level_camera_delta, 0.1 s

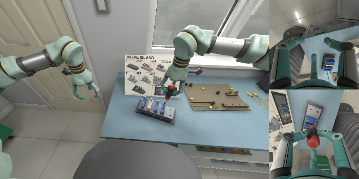R 181 377 360, 0 100 0, -52 0 -85, 25, tips 0 -21 145, 17 9 145, -19 10 146. L -241 413 372, -1 100 0, -19 0 98, 62, tips 0 39 147, 34 -19 146, -34 -20 146. Base. Head 5 46. Camera 1393, 0 72 69, 100 0 0

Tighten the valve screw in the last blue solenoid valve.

R500501499500549500485t498521489i489492494m521480485 L500500500500500500501t500500500i500500500m499500500 B500500500
